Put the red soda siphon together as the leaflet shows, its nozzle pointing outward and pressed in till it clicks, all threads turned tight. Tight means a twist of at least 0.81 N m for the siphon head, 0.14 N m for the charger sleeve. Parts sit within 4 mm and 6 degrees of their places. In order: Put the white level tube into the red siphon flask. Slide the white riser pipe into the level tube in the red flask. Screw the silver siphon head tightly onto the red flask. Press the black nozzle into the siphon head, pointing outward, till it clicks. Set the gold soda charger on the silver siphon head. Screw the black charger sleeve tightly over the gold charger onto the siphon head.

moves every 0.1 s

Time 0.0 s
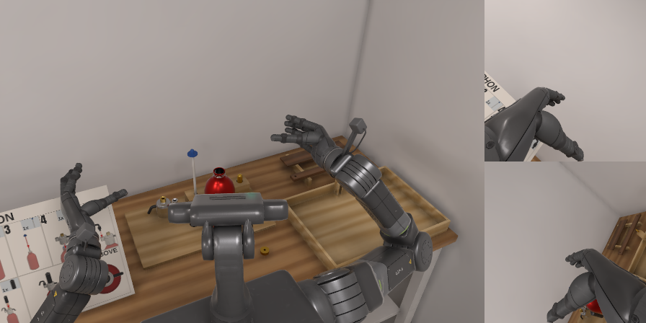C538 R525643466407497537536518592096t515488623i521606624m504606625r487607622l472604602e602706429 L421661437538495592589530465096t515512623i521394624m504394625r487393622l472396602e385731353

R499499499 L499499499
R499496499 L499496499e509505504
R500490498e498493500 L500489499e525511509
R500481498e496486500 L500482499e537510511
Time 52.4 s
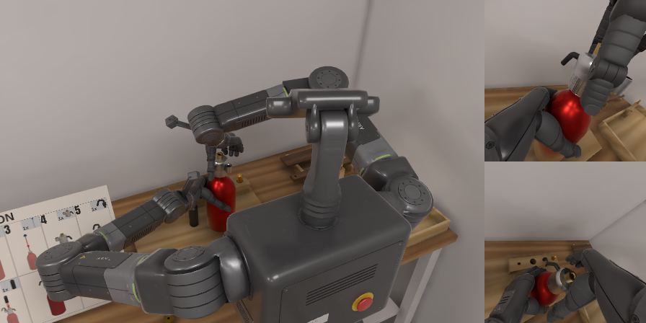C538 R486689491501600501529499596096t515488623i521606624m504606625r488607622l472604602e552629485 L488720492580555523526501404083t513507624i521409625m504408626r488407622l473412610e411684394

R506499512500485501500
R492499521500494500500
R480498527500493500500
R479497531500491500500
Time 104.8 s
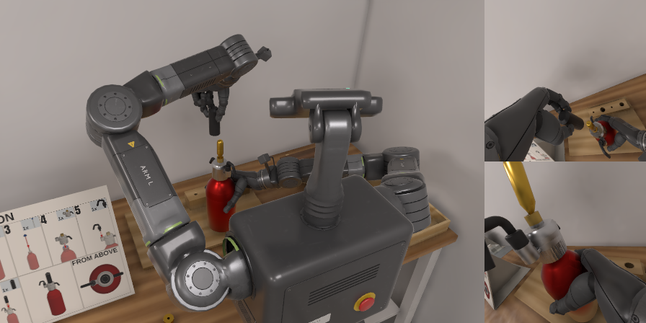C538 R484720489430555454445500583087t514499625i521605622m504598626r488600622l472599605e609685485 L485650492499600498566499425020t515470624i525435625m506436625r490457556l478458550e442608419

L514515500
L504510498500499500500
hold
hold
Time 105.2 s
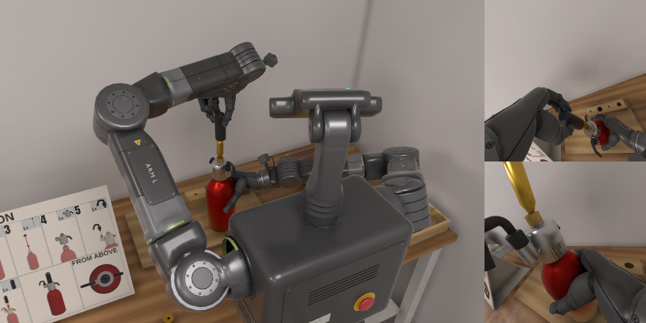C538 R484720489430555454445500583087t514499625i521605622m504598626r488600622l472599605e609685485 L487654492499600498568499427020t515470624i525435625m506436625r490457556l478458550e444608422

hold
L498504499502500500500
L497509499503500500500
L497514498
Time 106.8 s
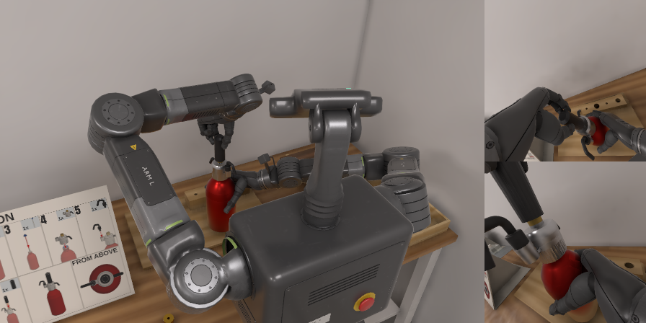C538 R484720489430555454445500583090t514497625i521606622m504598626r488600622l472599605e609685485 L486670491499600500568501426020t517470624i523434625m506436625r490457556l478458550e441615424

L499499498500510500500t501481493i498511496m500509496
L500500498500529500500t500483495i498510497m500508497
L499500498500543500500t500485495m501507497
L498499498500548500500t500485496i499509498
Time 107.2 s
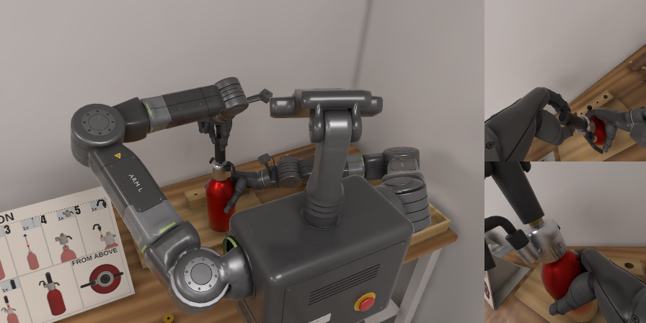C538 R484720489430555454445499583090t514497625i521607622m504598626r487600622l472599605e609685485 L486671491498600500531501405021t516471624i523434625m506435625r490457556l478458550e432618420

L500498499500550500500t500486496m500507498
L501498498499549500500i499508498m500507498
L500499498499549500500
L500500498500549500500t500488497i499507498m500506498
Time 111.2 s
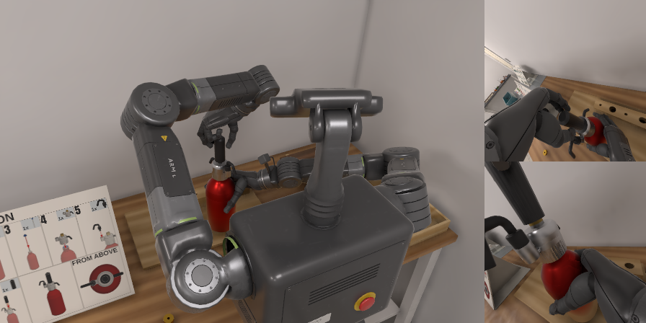C538 R484720489430555454445499583090t514498625i521608622m504598626r487600623l472599605e609685485 L486671491499600501598502482032t515477625i523430626m506430625r490459563l478460555e456613431

Lr500500502l500501504
Lr500500502
L499499498500500500500l500500502
hold
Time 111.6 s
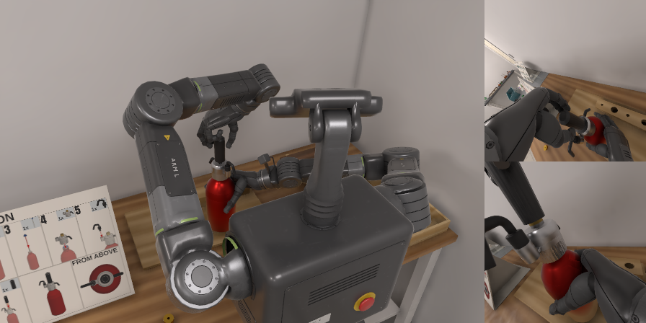C538 R484720489430555454445499583090t514498625i521608622m504598626r487600623l472599605e609685485 L486671490499600501599501488033t515477625i523430626m506429625r490459566l478461559e457612431

Lt500496500i500504500m500502500
Lt500494500i500506500m500505500
Li500506500
Lt500495500i500501500m500505500
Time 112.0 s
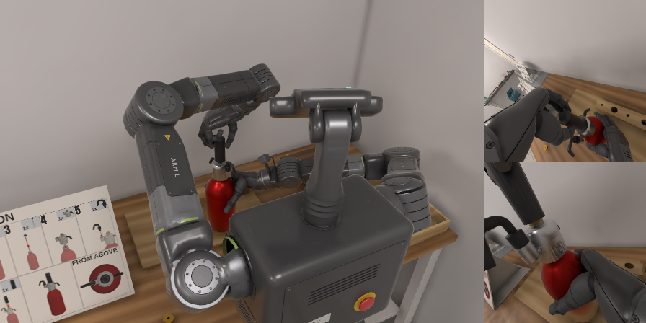C538 R484720489430555454445499583090t514498625i521608622m504598626r487600623l472599605e609685485 L486671490499600501599501488025t515473625i524434626m506434625r490459566l478461559e457612431

Lt500500499m500505500
Li500501499m500505500
Lt501491498i499507498m500502499r500500499
Lt501484496i499510497m500504497r500500497l501500497
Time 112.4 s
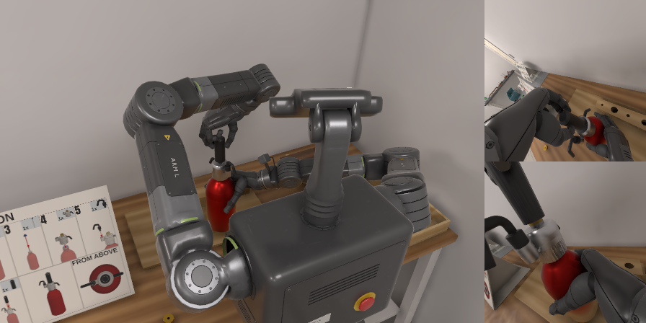C538 R484720489430555454445499583090t514498625i521608622m504598626r487600623l472599605e609685485 L486671490499600501599501488023t515473624i524434625m506436625r490459565l479461559e457612431

L500499499500504500500t501482496i499510498m499505497
L499499499500522500500m499506498r500500497
L499499499500542500500m500506498r500500497l501499497
L498499498500553500500i498511497r500500497e458498479
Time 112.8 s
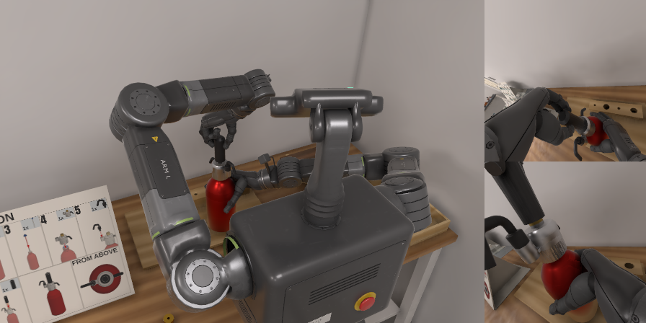C538 R484720489430555454445499583090t514498625i521608622m504598626r487600623l472599605e609685485 L486671491499600501587501451021t515471624i524434626m506436625r490460561l479461555e451612428

L499500498499555500500t502483495m500507497r500500497l500499498
L500499498499556500500r500500497l500500498
L500500498499556500500t502482494i498512496l500500498e454518478
L500500498500556500500t503480494i498513496m500508497r500499498l500499498
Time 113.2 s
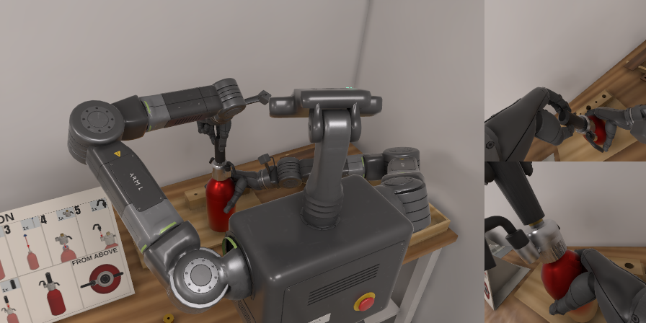C538 R484720489430555454445499583090t514498625i521608622m504598626r487600623l472599605e609685484 L486671491499600500527500404021t515471624i524434626m506436625r490460558l479460553e433616418

L500499498500555500500t503479493m500509496
L500499498500553500500r499499498
L501499498499551500500r499499499l500499499
L501499498499549500500
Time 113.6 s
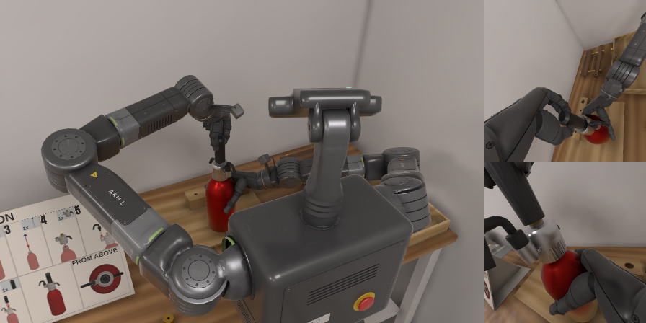C538 R484720489430555454445499583090t514498625i521608622m504598626r487600623l472599605e609685484 L486671491499600501455500411021t515471624i524434626m506436625r490458557l478459551e421628413

L501499498499549500500
L501499498499550500500r500499499
L501500498499553501500
L501500498500556501500
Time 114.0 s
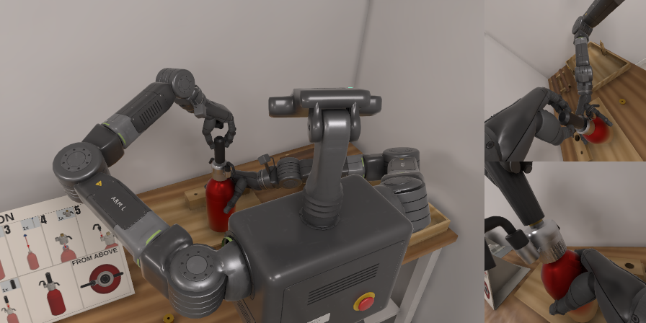C538 R484720489430555454445499583090t514498625i521608622m504598626r487600623l472599605e609685484 L485671491498600501408499462021t515471624i524435626m506436624r490457556l478458551e422640419

L501499498500556500500
L501499498499556500500e543504535
L501500497499556501500
L501499497499547502500
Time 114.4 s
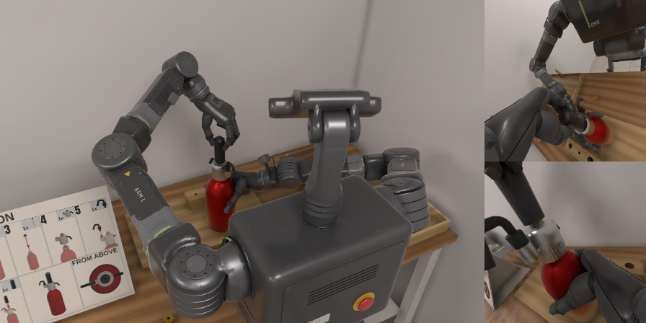C538 R484720489430555454445499583090t514498625i521608622m504598626r487600623l472599605e609685484 L486671491500600501407500537021t515472624i524435626m506437624r490457556l478458551e437644433

L500499497499527501500
hold
Lm500507497
hold
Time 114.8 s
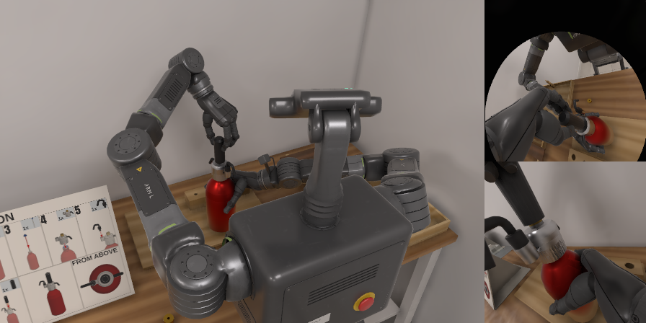C538 R484720489430555454445499583090t514498625i521608622m504598627r487600623l472599605e609685484 L486671491500600500414500551021t515472624i524435626m506437624r490457556l478458551e443643437

Lt502482495i499510497m500506498
Rt500527502i499492503m500482500r501493501 L500499499t501493498i500504499m500502499
L499499500501497502500t500501500i500499500m500499500
L499499499501478502500t500501500e479499489
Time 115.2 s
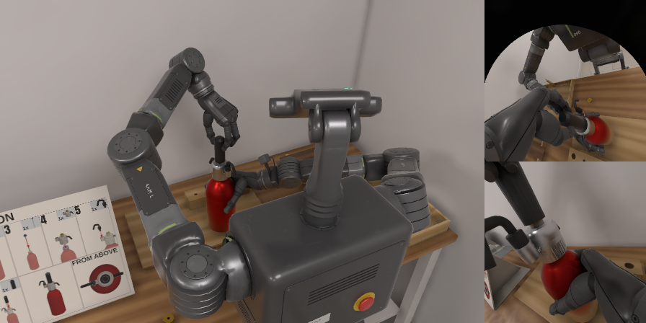C538 R484720489430555454445499583091t514498625i521609622m504598627r488599623l472599605e609685484 L486671491499600501412499547024t514474624i524434626m506436624r490457556l478458551e444643437

L498499498501457501500t500501500i499498500m500498500
L497499498501444500500t501501500i500498500m500498500e451498468
L498499498501441499500t501503500i500495500m500495500r500500501l500500501
L500499499501441499500m500495501r500500503l500501504
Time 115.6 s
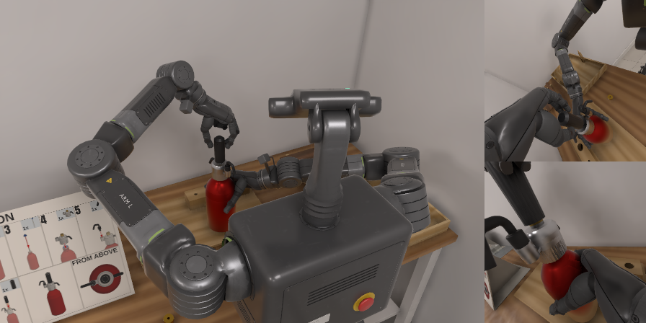C538 R484720489430555454445499583091t514498625i521609622m504598627r488600623l472599605e609685485 L486671491498600501404498473030t515476625i524431626m506432625r490458557l478458551e427642425

L501499499501443499500t500502500r500501503l500501503e474477469
L500499499501446499500r500502506l501502505e484465472
L500498498502450499500r500502505l500501503
L500499498501452499500t500499500r500500504l500500503
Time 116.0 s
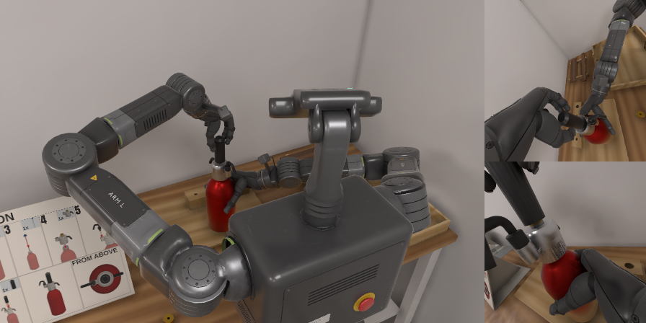C538 R484720489430555454445499583091t514498625i521609622m504598627r488600623l472599605e609685485 L486672491498600501447500415033t515478625i524429626m506429625r490460563l478460557e420631413

L500499499501453499500r500500502l500500502
L500499500501453499500i500501500r500500502
L500498500501449499500l501500501e529467509
L501499499501444499500r500500502l501500501
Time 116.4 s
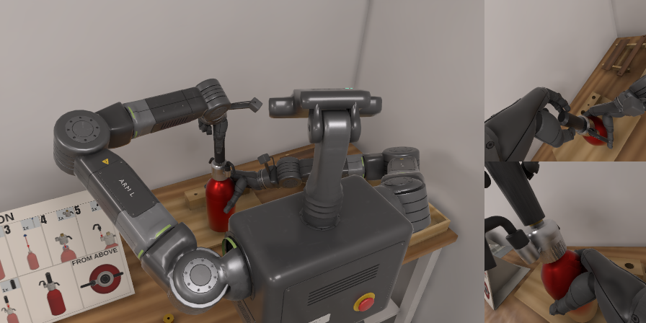C538 R484720489430555454445499583091t514498625i521609622m504598627r488600623l472599605e609685485 L486671491499600501514501401032t515477625i524430626m506429625r490460565l479460559e427618414

L501498499501442500500
L500499499500441500500l500501501e550480523
L500499499500441500500
Rt502527502i499491503r500493501 L500499498500441500500
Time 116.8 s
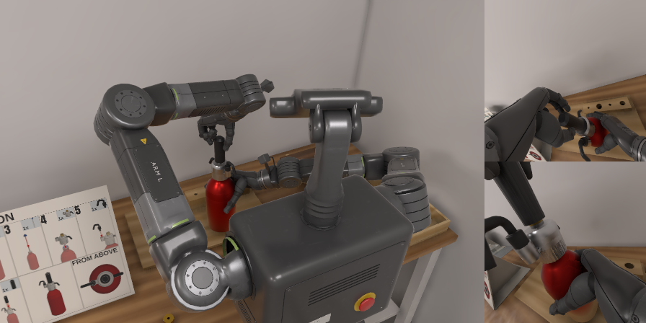C538 R484720489430555454445499583091t514498625i521609622m504598627r488600623l472599605e609685485 L486671491499600501582502443032t515477625i524430626m506429625r490460566l478461560e445610423

L500499498500441499500e548503524
L500499498501442499500e538519527
L501499498500459500500
Le508515511
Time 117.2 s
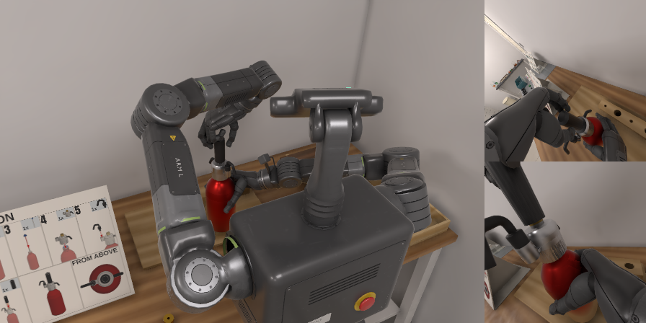C538 R484720489430555454445499583090t515498625i520609622m504598627r487599623l472599605e609685485 L486671491498600501600501506032t515477625i524430626m506429625r490460566l478461560e460615433

L499500497500496500500
hold
hold
L500499499t500495500i500506500m500505500
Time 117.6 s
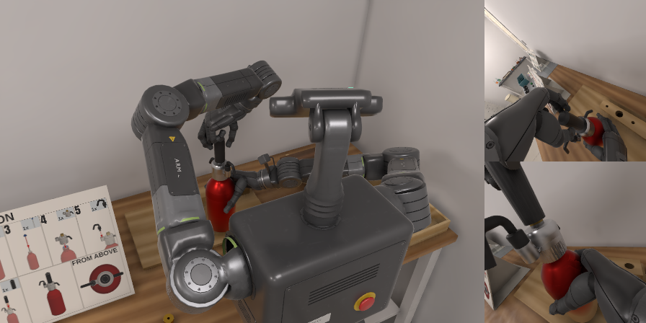C538 R484720489430555454445499583090t514498625i520609622m504598627r487599623l472599605e609685484 L486671491498600501600502507032t515476625i524430626m506429625r490460566l478461560e460616434

hold
Lt500495500i500507500m500505500
Lt500500499i500502500m500505500
Li500501499m500503499
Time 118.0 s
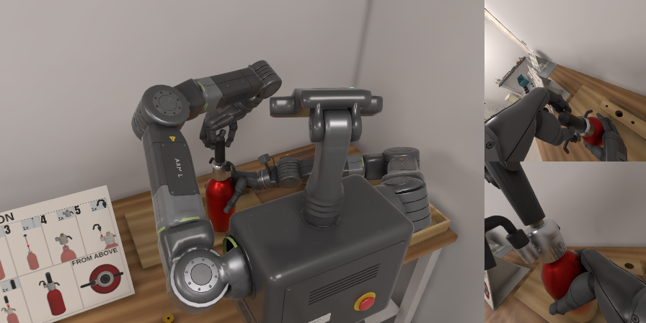C538 R484720489430555454445499583090t514498625i520609622m504598627r487599623l472599605e609685484 L486671491498600501600502507024t515474624i524435626m506435626r490460566l478461560e460616434

Lt501491498i499506498m500503498r500500499l501500499
Lt502483496i499509497m500505497r500500497l501500497
Lt502482496i499510498m500506498
L500499499500509500500t501484496r500500497l501500497
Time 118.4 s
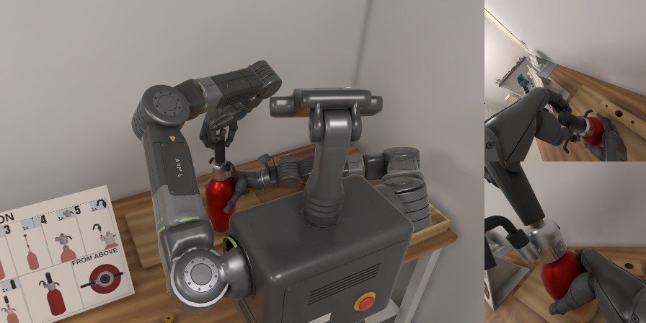C538 R484720489430555454445499583090t515498625i520609622m504598627r487599623l472599605e609685484 L486672491498600501600502506021t515472624i525436626m506435625r490460564l479461557e460616434

L499499499500530500500m500507498r500500497l501499497e484486486
L498499498499549500500i498510497m500508497r500500497e470481478
L498499497499557500500t501484496r500500497l500500498
Rt500527502i501491503m500482499 L499499498499558500500t502483495r500500497l500500498
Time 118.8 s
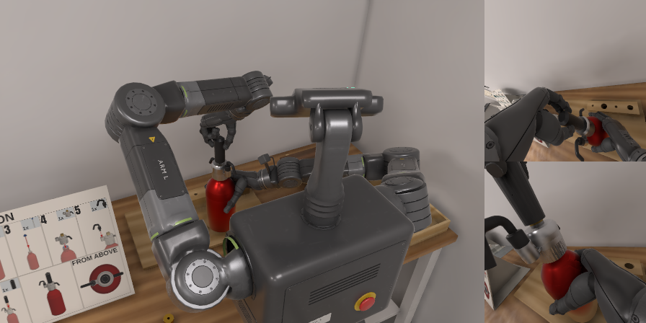C538 R484720489430555454445499583090t514498625i520608622m504598627r487599623l472599605e609685485 L486672491499600501582501443021t515472624i525436626m506436625r490460560l479461554e449611427

L499499499499559500500t502481494i498511496l500500498
L500499499500559500500t502479493i497512496m500509496r500499498l500499498
L499499499500559500500t502478493r500499498
L499499499500557500500l500499499e460527480
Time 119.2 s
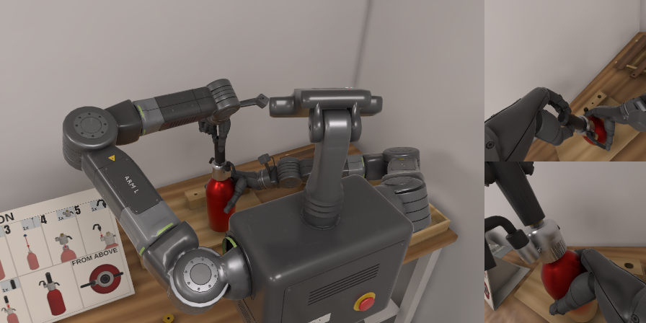C538 R484720489430555454445499583090t514498625i521608622m504598627r487599623l472599605e609685484 L486672491499600500512501401021t515472624i524436626m506436625r491459557l479460552e430618417

L499499499500554500500r499499499l500499499
L500499499500550500500
L500499499499548500500
L499499499499548500500r500499499l500499500e494525505
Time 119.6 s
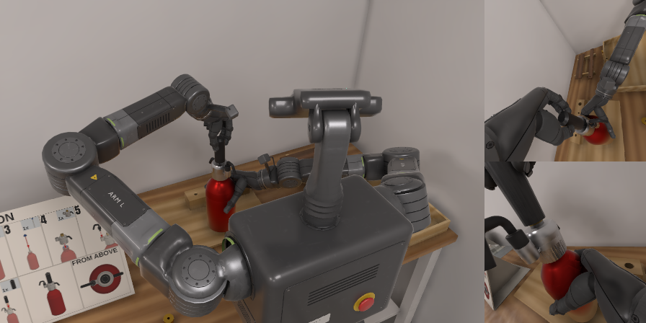C538 R484720489430555454445499583090t514497625i521608622m504598627r487599623l472599605e609685485 L486672491499600500445499416021t515472624i524436626m506436625r490458557l478459551e420630413

L500499499500549500500
L500499499500551501500
L500499499500554501500e520523527
L500499499500557501500
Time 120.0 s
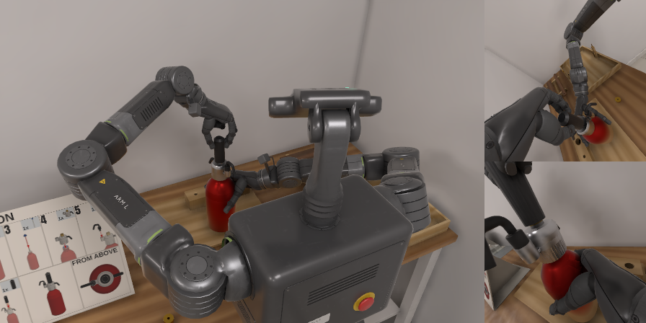C538 R484720489430555454445499583090t514498625i521608622m504598627r487599623l472599605e609685484 L486672491499600501404499474021t516472624i524436626m506436625r490458556l478458551e424640421

L500499499500559500500
L501499498499559501500e551503537
L501499498499553501500t500478493r500499500
L501499498500532501500
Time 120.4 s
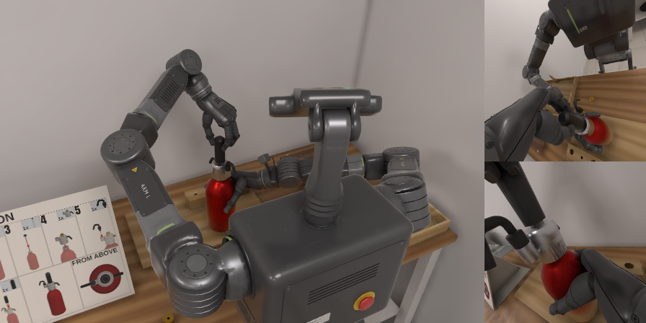C538 R484720489430555454445499583090t514498625i521608622m504598627r488599623l472599605e609685484 L486672491500600501412500547021t516472624i524436626m506436625r490457556l478458551e441643435

L500499498500512501500
hold
Rt502527502i499492502m499482499
Lt500480494i499511497m500508497
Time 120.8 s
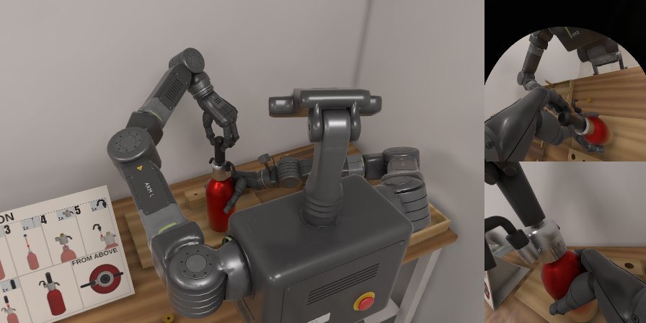C538 R484720489430555454445499583089t514498625i521606622m504598627r488600623l472599605e609685484 L486672491500600501414500551021t515472624i524436626m506436625r490457556l478458551e444642437

Lt500491498i499505499m500504499
L499499498500499501500t501500500i499500500m500499500
L499499498501483501500t500501500i499499500e482498490
L499499498501461500500t500501500i500498500m500498500
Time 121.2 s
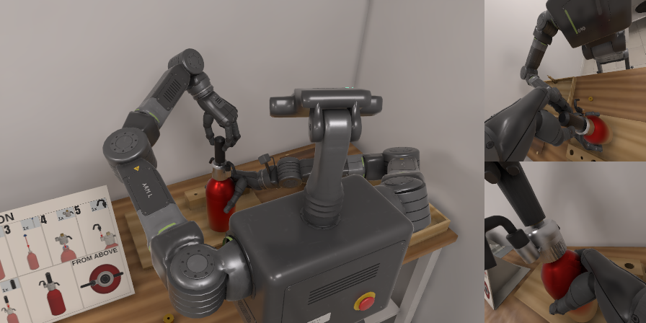C538 R484720489430555454444499583089t515498625i521606622m504598627r487600623l472599605e609685484 L486672491498600501407498537025t515475625i523435626m506435625r490457556l478458551e441642435

L498499497501446499500t500501500i500498500m500498500e450499468
L498498498501442499500t501503500i500496500m500496500
L499498498501441499500i500495500m500496500r500502503l501502502
L500499498501444499500r500501503l500501503e472477467
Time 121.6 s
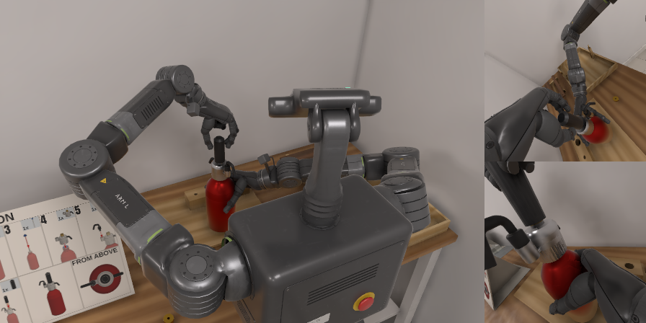C538 R484720489430555454445499583089t515498625i520606622m504598627r487600623l472599605e609685484 L486672491498600500409498458032t516477625i524430626m506430625r490458558l478459552e424640421

L500499499502447499500i500499499r500502506l501502505e483466471
L500498499502451499500r500501505l500501503
L501499499501453499500t499500500r500500504l501502503
L501499499501453499500r500500502l501501503e512463492
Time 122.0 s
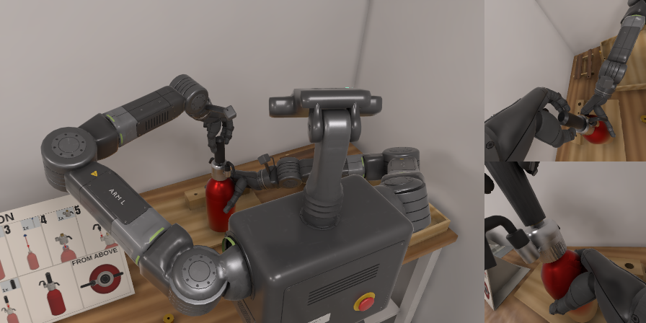C538 R484720489430555454445499583089t515498625i520606622m504598627r487600623l472599605e609685484 L486672491498600501456500410033t515478625i524430625m506430625r490459564l479461557e421626412

L501499499501453499500r500500502
L500498499501450499500l500500502
L500499499500447499500r500500502e536469512
L500499499501444499500
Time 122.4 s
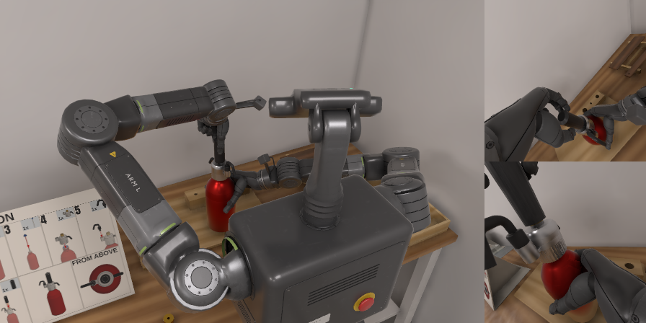C538 R484720489430555454445499583089t515498625i520606622m504598627r487600623l472599605e609685485 L486672491499600500526501403033t515478625i524430625m506430625r490459566l479461559e431613414

L500498499501442500500
L500498499501441500500e553485524
L500499499500441500500
L501499498500441499500
